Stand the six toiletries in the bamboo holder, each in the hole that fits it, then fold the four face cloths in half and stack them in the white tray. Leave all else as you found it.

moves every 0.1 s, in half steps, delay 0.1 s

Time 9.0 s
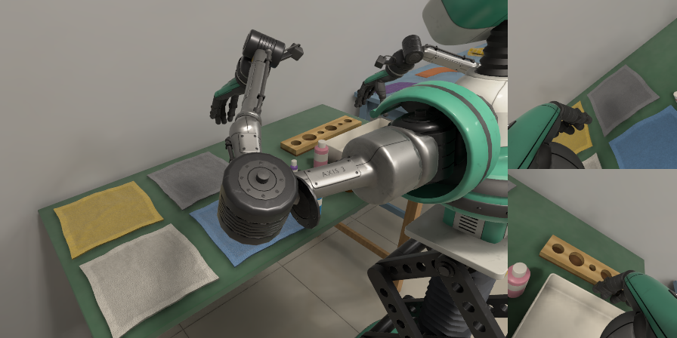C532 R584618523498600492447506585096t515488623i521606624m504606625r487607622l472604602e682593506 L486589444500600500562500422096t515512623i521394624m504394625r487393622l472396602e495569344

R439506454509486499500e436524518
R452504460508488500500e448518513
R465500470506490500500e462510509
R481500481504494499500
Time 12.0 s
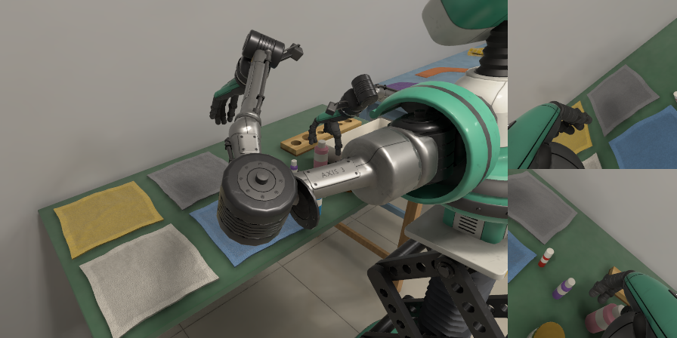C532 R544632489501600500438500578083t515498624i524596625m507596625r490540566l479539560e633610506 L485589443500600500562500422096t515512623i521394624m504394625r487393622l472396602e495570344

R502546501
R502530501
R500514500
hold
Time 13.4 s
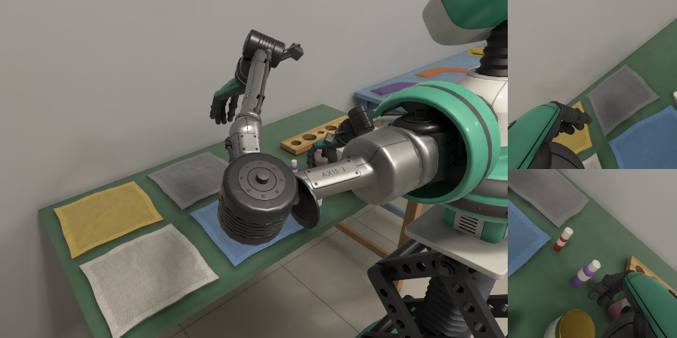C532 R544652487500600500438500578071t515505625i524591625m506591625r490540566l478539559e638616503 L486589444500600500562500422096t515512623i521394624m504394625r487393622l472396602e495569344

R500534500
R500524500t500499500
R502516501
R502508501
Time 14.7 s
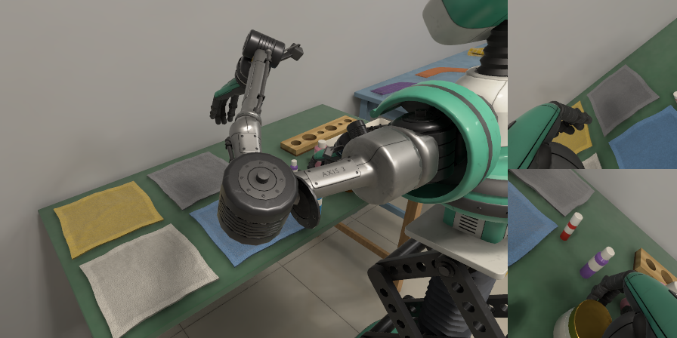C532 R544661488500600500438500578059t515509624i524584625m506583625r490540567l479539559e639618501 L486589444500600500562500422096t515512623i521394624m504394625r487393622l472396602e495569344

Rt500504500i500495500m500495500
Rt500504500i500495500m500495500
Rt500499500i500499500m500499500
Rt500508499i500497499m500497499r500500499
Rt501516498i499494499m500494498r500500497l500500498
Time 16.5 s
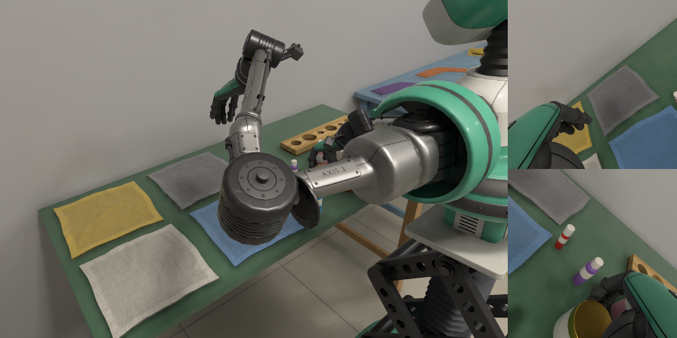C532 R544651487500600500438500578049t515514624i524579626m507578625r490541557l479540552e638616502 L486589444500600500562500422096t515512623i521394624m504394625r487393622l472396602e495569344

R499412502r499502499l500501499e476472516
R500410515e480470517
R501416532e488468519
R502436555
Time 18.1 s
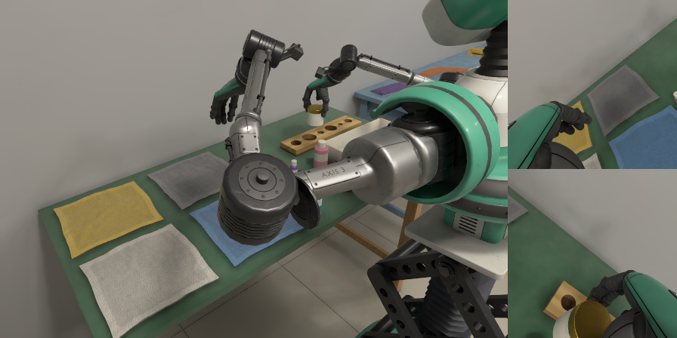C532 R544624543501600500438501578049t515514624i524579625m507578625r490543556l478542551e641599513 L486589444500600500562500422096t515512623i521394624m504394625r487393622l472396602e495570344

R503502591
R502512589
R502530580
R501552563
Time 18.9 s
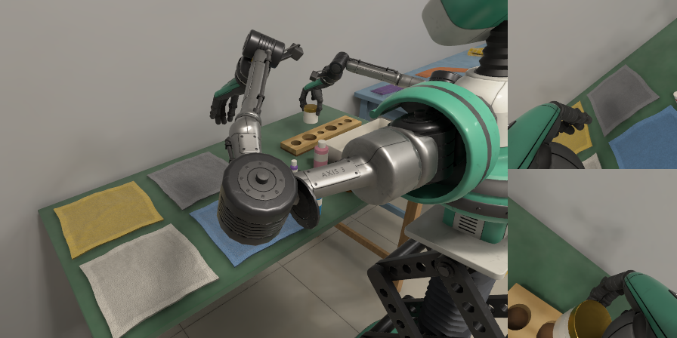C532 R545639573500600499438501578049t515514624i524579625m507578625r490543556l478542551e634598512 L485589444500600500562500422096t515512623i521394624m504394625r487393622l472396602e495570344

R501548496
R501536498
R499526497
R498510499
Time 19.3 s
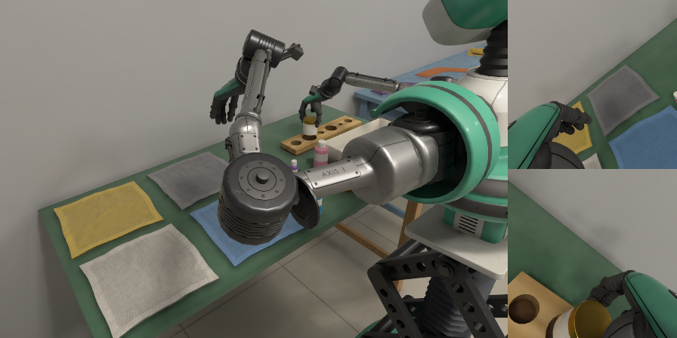C532 R545650573500600500438500578049t515514624i524579625m507578625r490543556l478542551e634602511 L486589444500600500562500422096t515512623i521394624m504394625r487393622l472396602e495569344

R500502500
hold
hold
hold
R501502498
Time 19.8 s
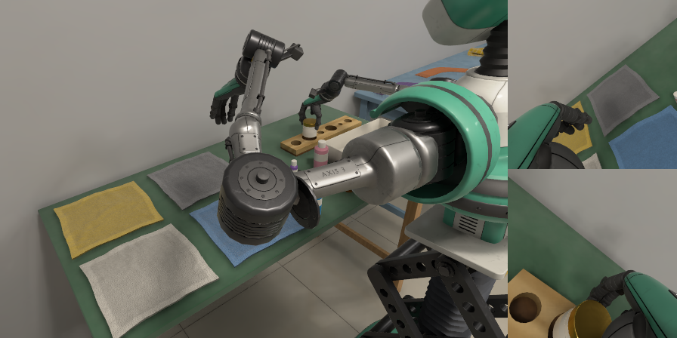C532 R545651573500600500438500578049t515514624i524579625m507578625r490543556l478542551e633602511 L486589444500600500562500422096t515512623i521394624m504394625r487393622l472396602e495569344

R501506498
R500512500
R500514500
R500516500
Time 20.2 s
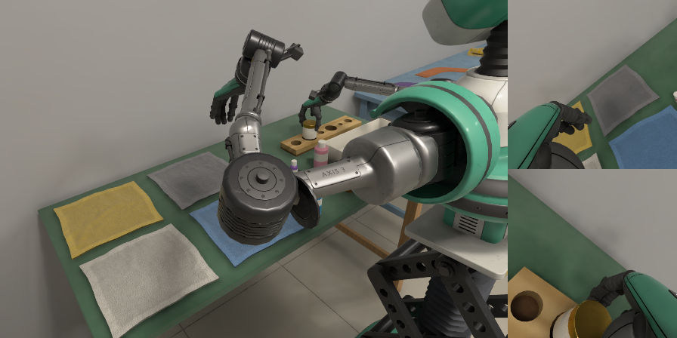C532 R545654573500600500438500578049t515514624i524579625m507578625r490543556l478542551e633603510 L486589444500600500562500422096t515512623i521394624m504394625r487393622l472396602e495569344

R500516500
R501516498
R501514498
R500512500
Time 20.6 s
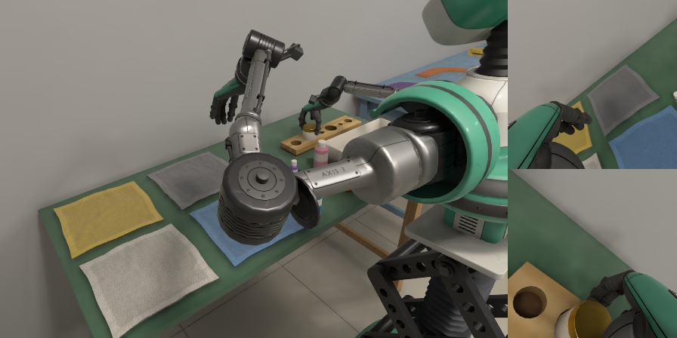C532 R545657573500600500438500578049t515514624i524579625m507578625r490543556l478542551e633604510 L485589444500600500562500422096t515512623i521394624m504394625r487393622l472396602e495569344

R500508500
hold
hold
R501500498t501516498i499492500m499492498
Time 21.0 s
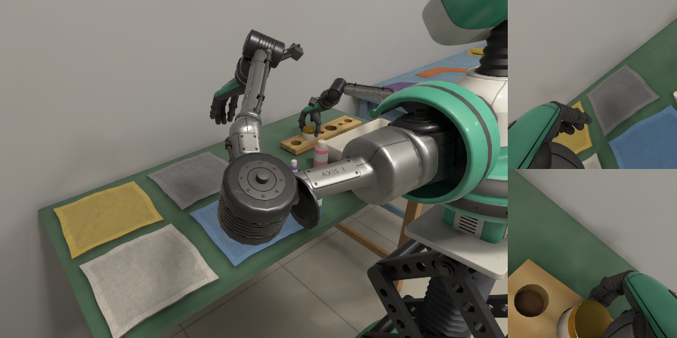C532 R544659573500600500438500578049t516514624i524579625m507578625r490543556l478542551e632605509 L485589444500600500562500422096t515512623i521394624m504394625r487393622l472396602e495569344

Rt500505500i500497500m500497500
R500500500t500499500i500501500m500501500
Rt500499500
Rt500499500i500502500m500502500
Rt500498500i500502500m500502500
Rt500495500i500506500m500507500r500499501l500499501
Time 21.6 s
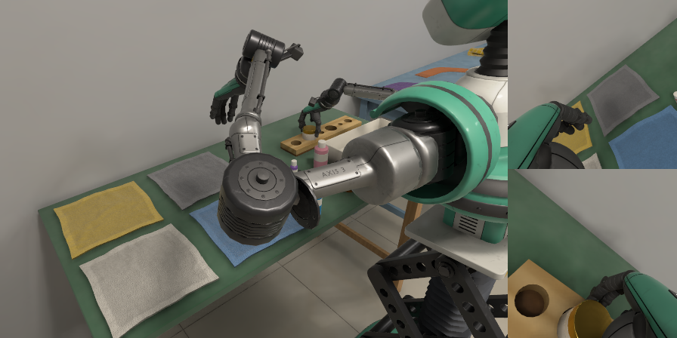C532 R544659573500600500438500578053t515512625i524581625m506580626r490543556l478542551e632605509 L486589444500600500562500422096t515512623i521394624m504394625r487393622l472396602e495569344

Rt500490500i500510500m500510500r500499502
Rt500492500i500507500r500498506l500499504
Rr500499504l501499503
Rt500499500r500499507l501499506
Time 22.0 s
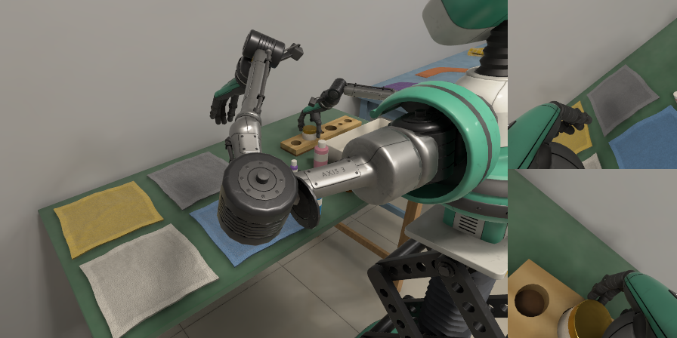C532 R544659573500600500438500578071t515503625i524590625m507589626r490541559l478540553e632605509 L486589444500600500562500422096t515512623i521394624m504394625r487393622l472396602e495569344

hold
Rr500499504l500499504
Rr500500502l500500502
hold
R500498500t500502500i500498500m500497500
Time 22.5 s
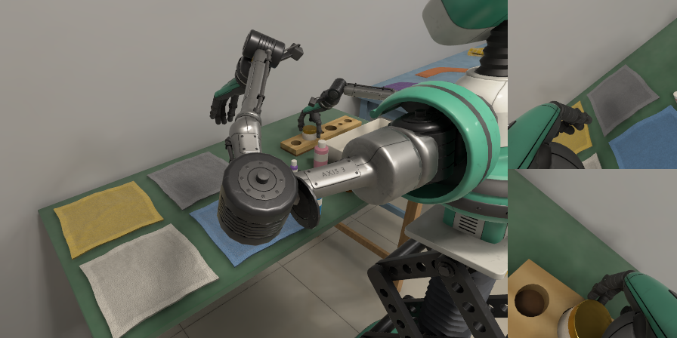C532 R544659573500600500438500578072t515503625i524590625m507590626r490540566l478539559e632605509 L486589444500600500562500422096t515512623i521394624m504394625r487393622l472396602e495569344

R500486500i500499500m500499500
R500472500t500509500i500495500m500496499r500500499l501500499
R500456500t499500500i500499500m500499500r500499500l501500500
R501442498t500507500i500496500m500495499r500500499
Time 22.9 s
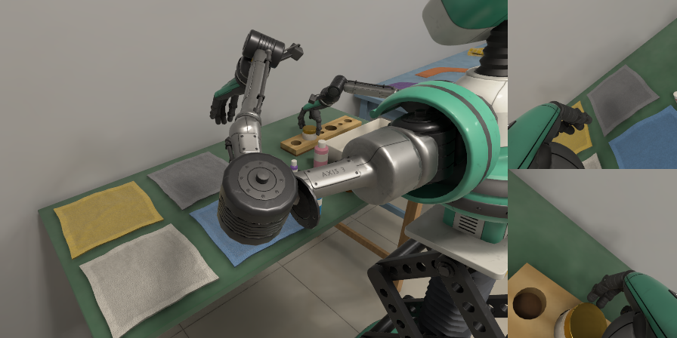C532 R544655573500600500438500578064t515508625i524587625m507587625r490541565l479539559e633604510 L486589444500600500562500422096t515512623i521394624m504394625r487393622l472396602e495569344

R497426495t500498500i500501500m500501500r500500501
R492420487m500501500l500500501
R477430466
R465450443500498500500e494488505
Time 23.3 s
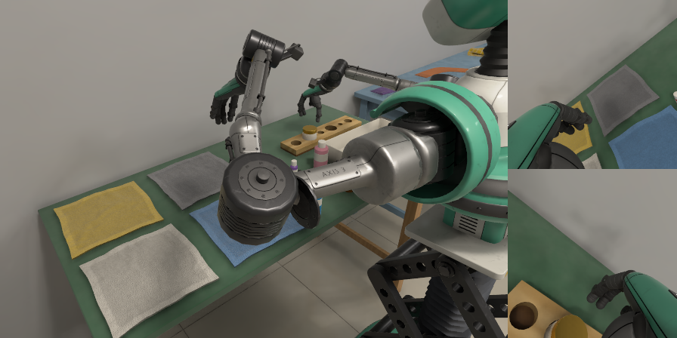C532 R543640571500600500438500578064t515507625i524587625m507587625r490540566l479539559e634600512 L486589444500600500562500422096t515512623i521394624m504394625r487393622l472396602e495569344

R455474429e488496498
R450490424500498500500
R449498421498496499500
R450502424
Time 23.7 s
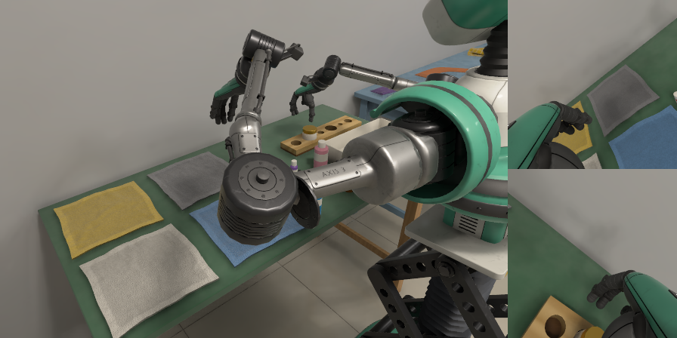C532 R535635558500600501437499578065t515507625i524587625m507587625r490540566l479539560e631599511 L486589444500600500562500422096t515512623i521394624m504394625r487393622l472396602e495569344

R450500424500498500500
R451500422499498502500
R451500422499496502500
R450500424500496500500e461500484
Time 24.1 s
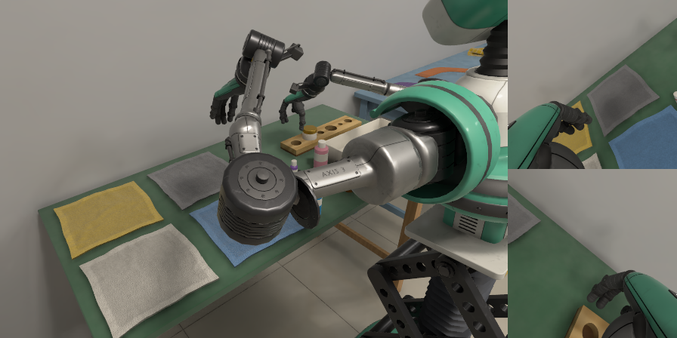C532 R524635539499600500435499576065t515507625i524587625m507587625r490540566l479539560e624602508 L485589444500600500562500422096t515512623i521394624m504394625r487393622l472396602e495569344

R450500424e459498483
R450498424500498500500
R451500422498496499500
R450500424
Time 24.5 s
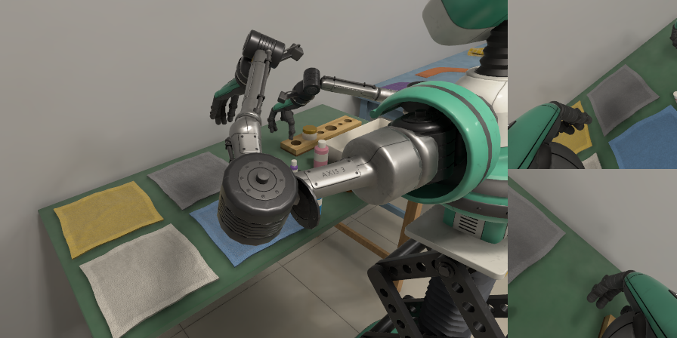C532 R514635525499600500434499575065t515507625i524587625m507587625r490540566l479539560e616602504 L486589444500600500562500422096t515512623i521394624m504394625r487393622l472396602e495570344

R452508424500498500500
R454516427500498500500
R463540438500498500500
R472560454
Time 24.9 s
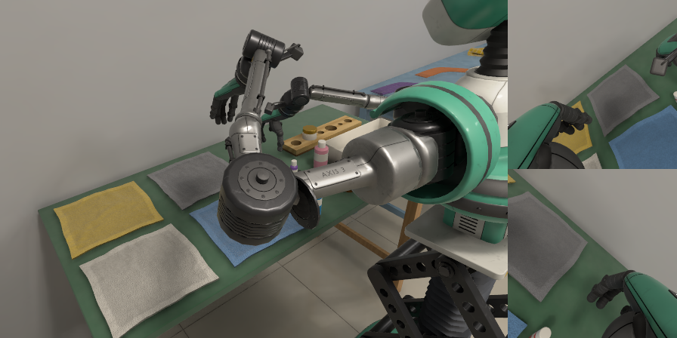C532 R504637508500600500432500574065t515507625i524587625m507587625r490540566l479539560e606603497 L486589444500600500562500422096t515512623i521394624m504394625r487393622l472396602e495569344

R485572474500498500500e493518481
R494568492
R501558503
R502548501
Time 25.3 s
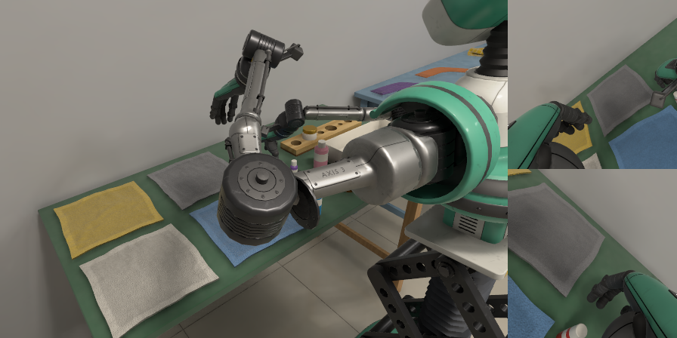C532 R500652502500600500432500573065t515507625i524587625m507587625r490540566l479539560e603606492 L486589444500600500562500422096t515512623i521394624m504394625r487393622l472396602e495570344

R500536500
R500524500
R500512500
hold
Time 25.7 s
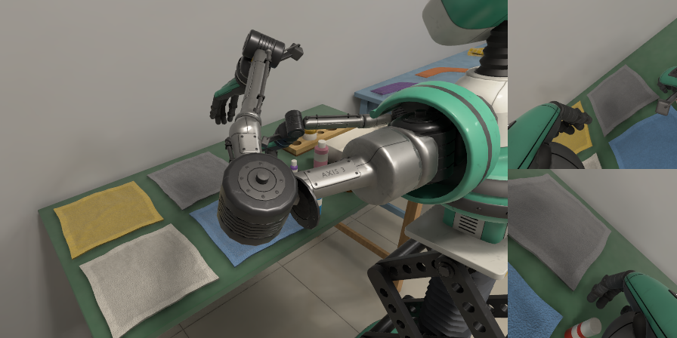C532 R500659502500600500432500573065t515507625i524587625m507587625r490540566l479539560e603609491 L486589444500600500562500422096t515512623i521394624m504394625r487393622l472396602e495570344

R502500501
hold
Rt500502500i500497500m500497500
R503500497t500504500i500495500m500495500
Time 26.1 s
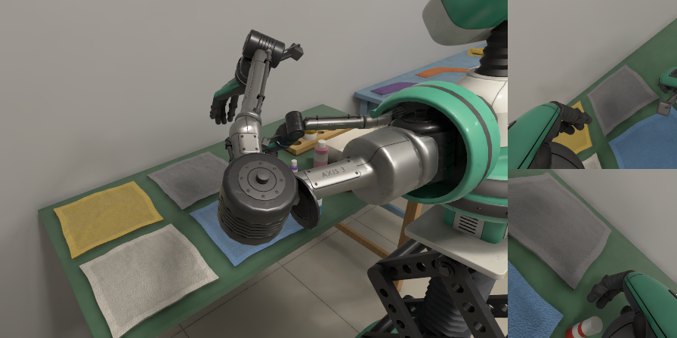C532 R501659502500600500432500573065t515507625i524587625m507587625r490540566l479539560e604609491 L486589444500600500562500422096t515512623i521394624m504394625r487393622l472396602e495570344

Ri500495500m500495500
R503500497t500504500i500495500m500495500
Rt500504500i500495500m500495500
Ri500495500m500495500
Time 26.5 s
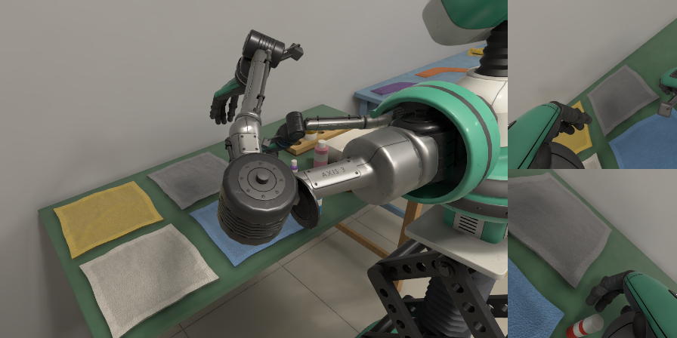C532 R501660502500600500432500573056t515510625i524582625m506582625r490540566l479539560e604610491 L486589444500600500562500422096t515512623i521394624m504394625r487393622l472396602e495570344

R500498500t500504500i500495500m500495500
Rt500504500i500495500m500495500
Rt500504500i500495500m500495500
Rt500504500i500495500m500495500
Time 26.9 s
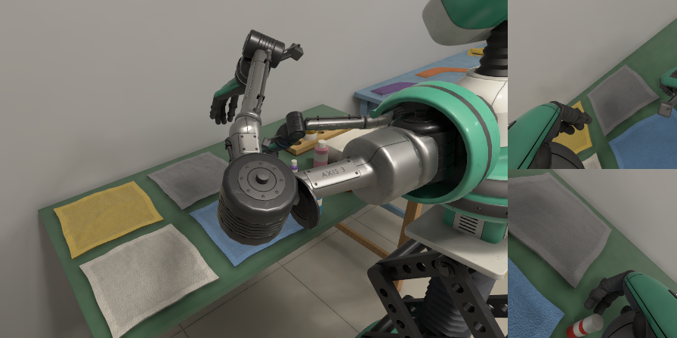C532 R501659502500600500432500573044t515515625i524575625m506575625r490540566l479539560e604610491 L485589444500600500562500422096t515512623i521394624m504394625r487393622l472396602e495570344

Rt500505500i500495500m500495500
Rt500505500i500495500m500495500
Rt500505500i500495500m500495500
Rt500505500i500495500m500495500
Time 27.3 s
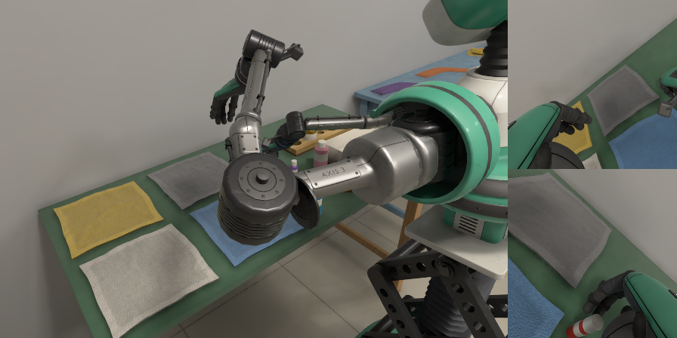C532 R501659502500600500432500573033t515521625i524569625m506569625r490540566l479539560e604610491 L486589444500600500562500422096t515512623i521394624m504394625r487393622l472396602e495570344

Rt500506500i500495500m500495500
Rt499506500i500495500m500495500
Rt499506500i500495500m500495500
Rt500506500i500495500m500495500
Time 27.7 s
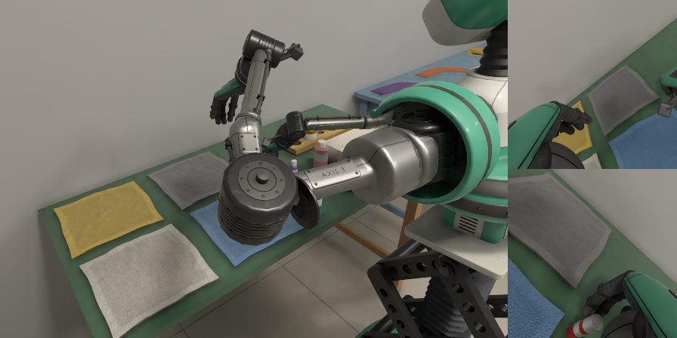C532 R501659502500600500432500573020t515527625i524562626m506562625r490540566l479539560e604610491 L486589444500600500562500422096t515512623i521394624m504394625r487393622l472396602e495570344

Rt500506500i500494500m500495500
Rt500506500i500494500m500495500
Rt500502499i500498499m500499499
Rt501508497i499497498m500498498r500500499l500500499
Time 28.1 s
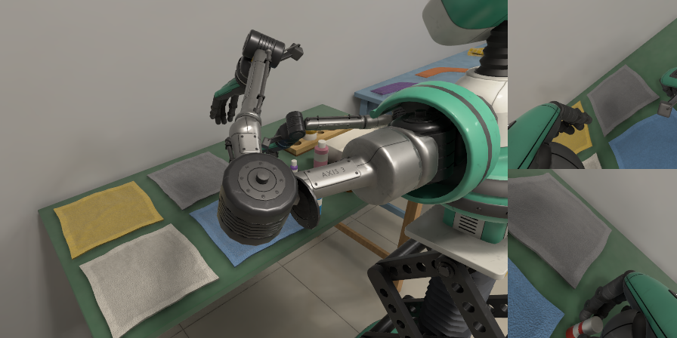C532 R501659502500600500432500573012t515531625i524558626m506558626r490540566l479539560e604610491 L486589444500600500562500422096t515512623i521394624m504394625r487393622l472396602e495570344

Rt501514495i498495497m499496497r500500497l500500497
R500498500t502517495i498493498m499494497l501500497
R500486500t502515496r500500497
R500472500t502514496i499492497m500493497r500500497l501501498
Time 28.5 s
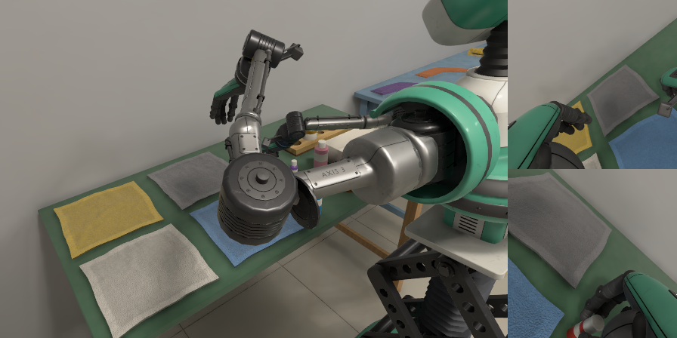C532 R501659502500600500432500573010t515534624i524559626m506558625r490540564l479539557e604610491 L485589444500600500562500422096t515512623i521394624m504394625r487393622l472396602e495570344

R500456500t502513496l500500498
R502442501r500500497l500500498
R501424503r500500497l500500498
R506414508e500468521
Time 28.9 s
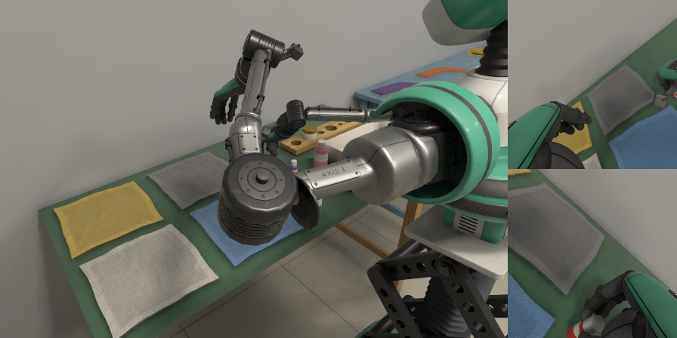C532 R501649502500600500432500573010t515533624i524558625m506558625r490540561l479540555e604608492 L485589444500600500562500422096t515512623i521394624m504394625r487393622l472396602e495570344

R520420523500502500500r500501497l500501498e512470529
R535436542500504500500
R549462559500504500500
R556484570500504500500r500501498l500501498
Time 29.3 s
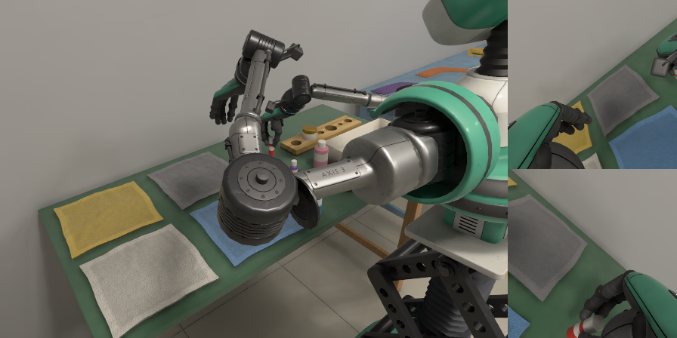C532 R506634508499600500433499574010t515533624i524558625m506558625r490541558l478541552e606602498 L485589443500600500562500422096t515512623i521394624m504394625r487393622l472396602e495569344

R559496573500506500500
R560498571500506500500
R560498571500506500500r499502499e554498527
R560500571500506500500e553494525
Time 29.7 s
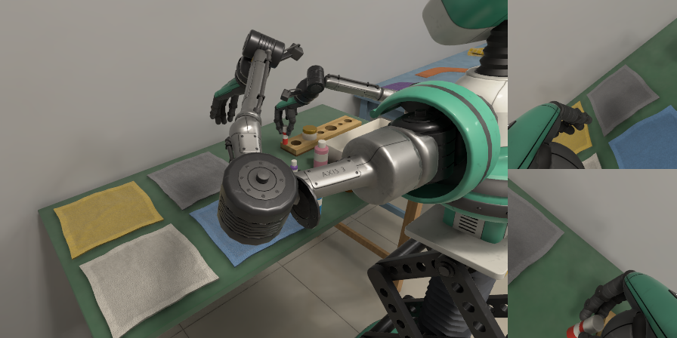C532 R518633523499600500436499577010t515533624i524558625m506558625r490542556l478542551e617603504 L486589444500600500562500422096t515512623i521394624m504394625r487393622l472396602e495569344

R559500573500506500500e550494522
R559500573499504497500
R560500571499504497500
R560498571500506500500
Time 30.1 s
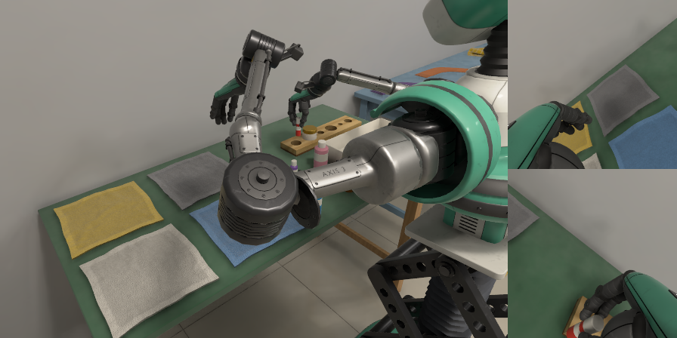C532 R531633539500600500439500579010t515533624i524558625m506558625r489543556l478542551e628602509 L486589444500600500562500422096t515512623i521394624m504394625r487393622l472396602e495569344

R560498571502506501500
R559498573502506501500
R559500573500506500500
R560500571500506500500
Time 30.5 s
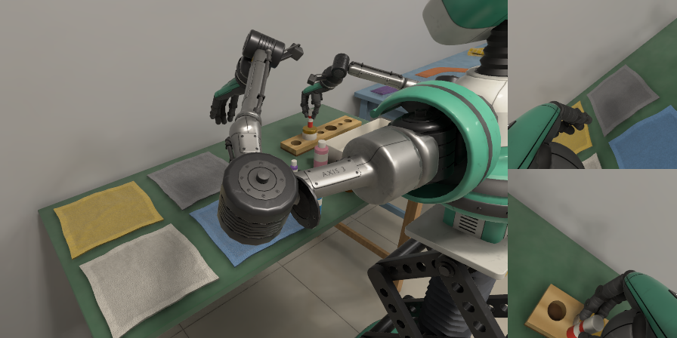C532 R543633555500600500442499582010t515533624i524558625m506558625r489543556l478542551e638601512 L486589444500600500562500422096t515512623i521394624m504394625r487393622l472396602e495569344

R558500570500506500500e535486509
R558498570500506500500
R559498573502506501500
R560498571502506501500
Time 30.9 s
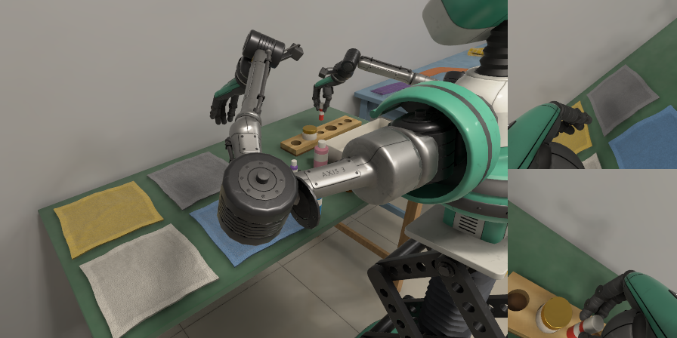C532 R555633570500600500446500584010t515533624i524558625m506558625r489543556l478542551e645599514 L486589444500600500562500422096t515512623i521394624m504394625r487393622l472396602e495569344

R560500571500506500500
R558500570500504500500
R560500571500504500500
R560500571500506500500
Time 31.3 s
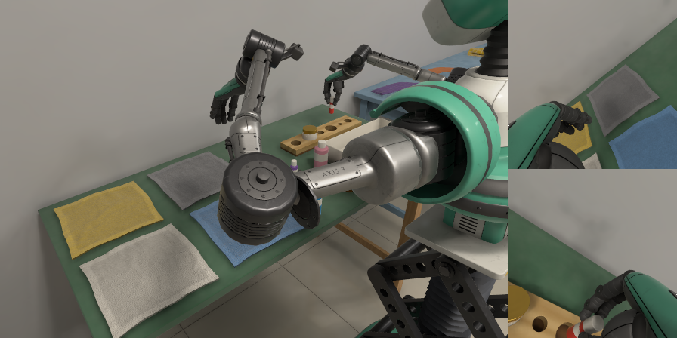C532 R568633585500600500449500586010t515533624i524558625m506558625r489543556l478542551e648597514 L486589444500600500562500422096t515512623i521394624m504394625r487393622l472396602e495569344

R556510570502506501500
R552526562503506499500
R537544543
R520556523
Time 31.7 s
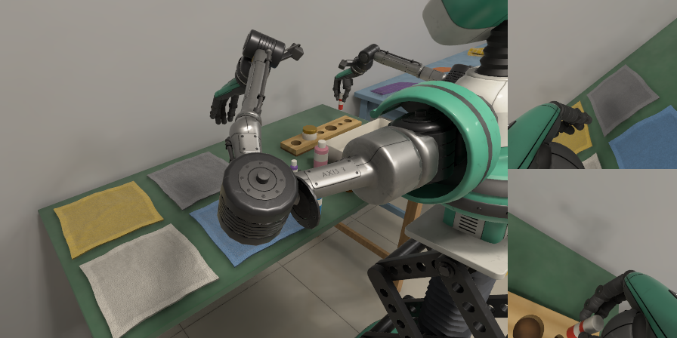C532 R579637600500600500452500588010t515533624i524558625m506558625r489543556l478542551e648595515 L486589444500600500562500422096t515512623i521394624m504394625r487393622l472396602e495569344

R506558508
R499548502
R500536500
R500526500
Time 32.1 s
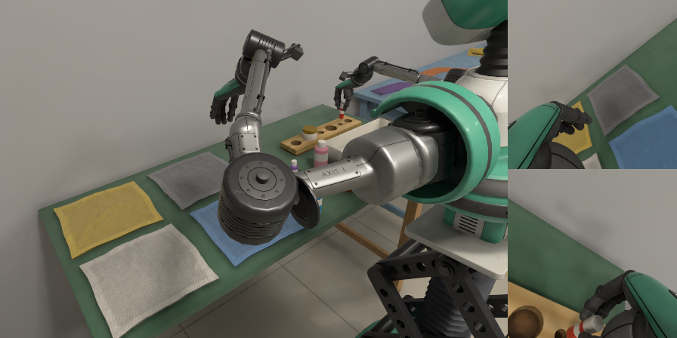C532 R580647601500600500452500588010t515533624i524558625m506558625r489543556l478542551e645598514 L486589444500600500562500422096t515512623i521394624m504394625r487393622l472396602e495569344

R501514498
hold
hold
hold
hold
